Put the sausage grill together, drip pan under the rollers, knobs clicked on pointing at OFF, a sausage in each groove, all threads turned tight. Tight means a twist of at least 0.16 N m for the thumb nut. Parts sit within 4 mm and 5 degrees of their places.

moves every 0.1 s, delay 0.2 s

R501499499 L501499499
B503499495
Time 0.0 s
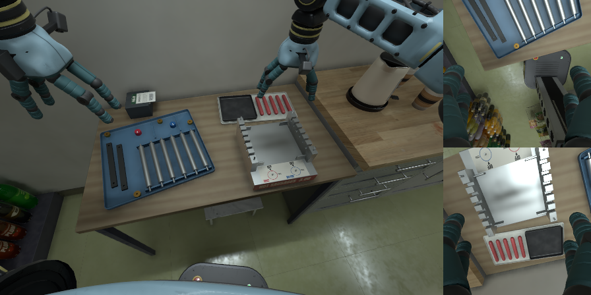C554 R542583355500600500400500508112t519434631i519566631m481566631r481434631e586539292 L433563316500600500600500492112t519566631i519434631m481434631r481566631e382527262

B509496483
B517491467
B525487452
B531483441
B535481434
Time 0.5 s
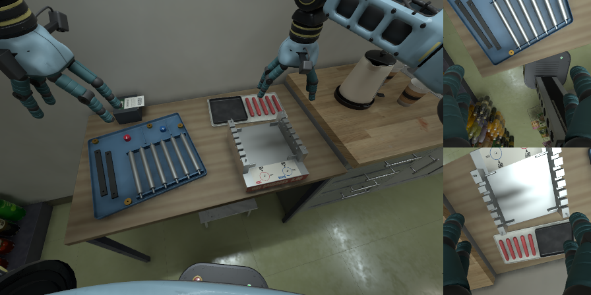C554 R543582355500600500400500508112t519434631i519566631m481566631r481434631e587539293 L433563317500600500600500492112t519566631i519434631m481434631r481566631e383526264

R501500498 B536480431
L500499496 B534481433
B530483440
B525487452
B518491466
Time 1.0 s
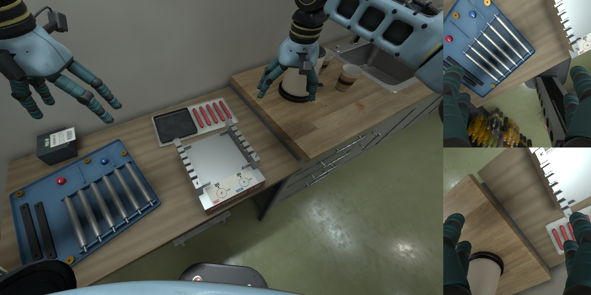C554 R542583354500600500400500508112t519434631i519566631m481566631r481434631e583539292 L433563316500600500600500492112t519566631i519434631m481434631r481566631e380527257

B509496482
hold
hold
hold
hold
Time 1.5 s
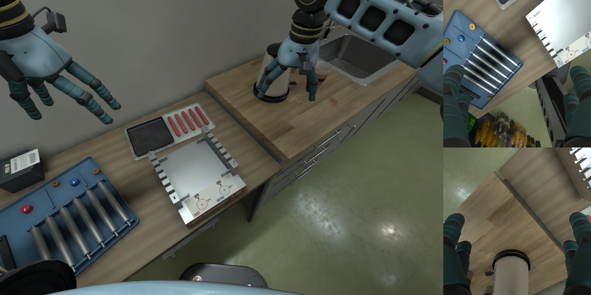C554 R542583354500600500400500508112t519434631i519566631m481566631r481434631e586539292 L433563315500600500600500492112t519566631i519434631m481434631r481566631e382527262

hold
hold
hold
hold
R506498492 L498506503500498500500t500493500i500507500m500507500r500493500
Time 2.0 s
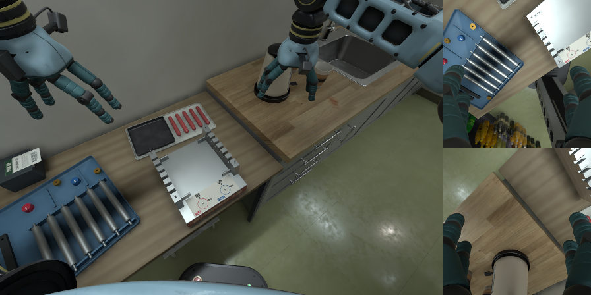C554 R542583355500600500400500508112t519434631i519566631m481566631r481434631e585539292 L433563316500600500600500492112t519566631i519434631m481434631r481566631e382527262

R513497486500501500500 L497516509500496500500t500488500i500512500m500512500r500488500e499509507
R525495475500503500500 L494529518500493500500t500488500i500512500m500512500r500488500
R534493465500504500500 L491540524500491500500t500489500i500511500m500511500r500489500
R541491456500504500500 L488549529501489500500t500489500i500511500m500511500r500489500
R544490452500504500500 L486554532501488501500t500489500i500511500m500511500r500489500e501518516
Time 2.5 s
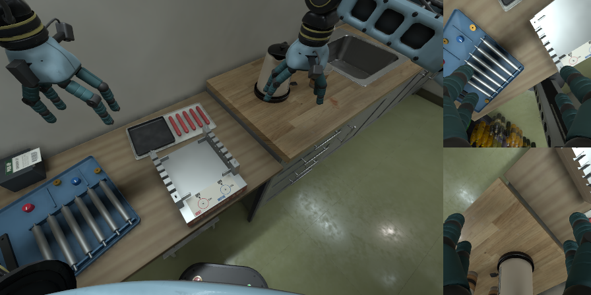C554 R549582347500600500401500511112t519434631i519566631m481566631r481434631e595539287 L431572322500600499600500499089t519552631i519447631m481447631r481553631e381530264

R546490450499505500500 L485556533501487501500t500489500i500511500m500511500r500489500e503520519
R546490450499505500500 L485557534501487500500t500489500i500511500m500511500r500489500e505516519
R546490451498505500500 L485557534501487500500t500489500i500511500m500511500r500489500e507515520
R546490450498504500500 L485557534502487500500t500488500i500511500m500511500r500489500e510514523
R546490450498505500500 L485557534502487501500t500488500i500512500m500512500r500488500
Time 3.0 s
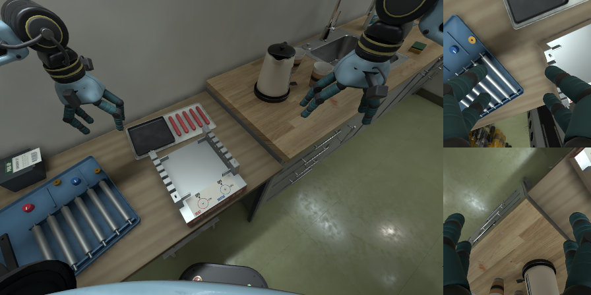C554 R568577327500600501402500518112t519434631i519566631m481566631r481434631e615541268 L424596337500600499598500518056t519535631i519463632m481463632r481537631e383537272

R546490450499505500500 L485557535502487501500t500487500i500512500m500512500r500488500
R546490450499505500500 L485557535502487500500t500487500i500513500m500513500r500487500
R546490451499504500500 L485556535502487500500t500494499i500513499m500513499r500487499
R544491452499504500500 L486554533502488500500t500495499i500506499m500506499r500494499
R541491456499504500500 L487550531502489501500i500506500m500506500r500494500
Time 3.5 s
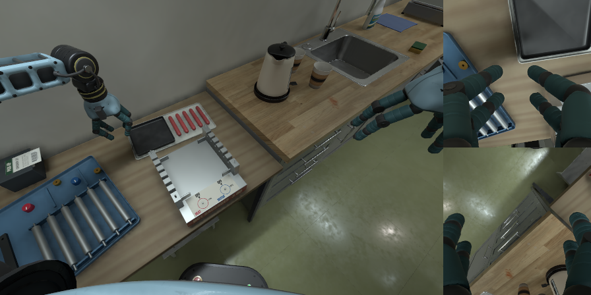C554 R588573306500600501403499524112t519434631i519566631m481566631r481434631e626545244 L417621352500600499593500537020t519516631i519480631m481480631r481520631e390544285

R532493465499504499500 L489540525502491501500t500494498i500508497m500508497r500492497
R523494475 L492528518502493501500t500499500i500503500m500503500r500497500
R513497485 L495516510t500494498i500510496m500510496r500490496
L498507504501498500500t500502501i500499501m500499501r500501501
Li500497501m500497501r500503501
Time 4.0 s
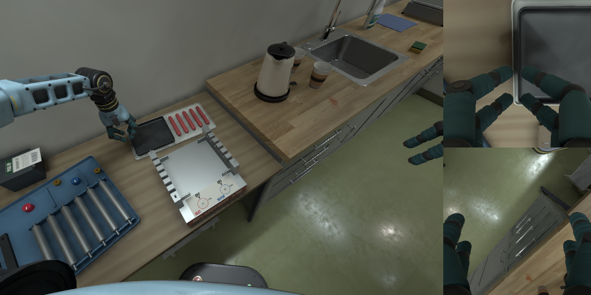C554 R602570292500600501404500529112t519434631i519566631m481566631r481434631e628549228 L413638362500600499587500549007t519512630i519489630m481489630r481511630e398552294

Li500495502m500495502
hold
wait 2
R499499498 L499499498
L499498498
hold
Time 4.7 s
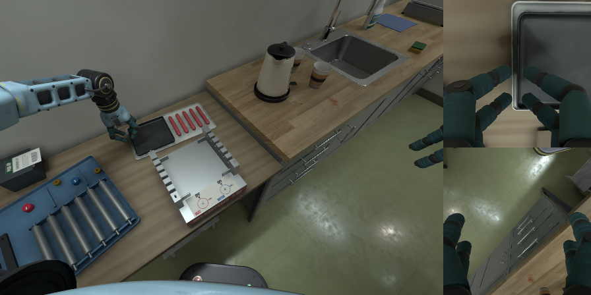C554 R602570291500600500404500529112t519434631i519566631m481566631r481434631e628550228 L413638363500600500587500549011t519514631i519486631m481486631r481514631e399553294

hold
hold
L500507500
L501514502
L501519502
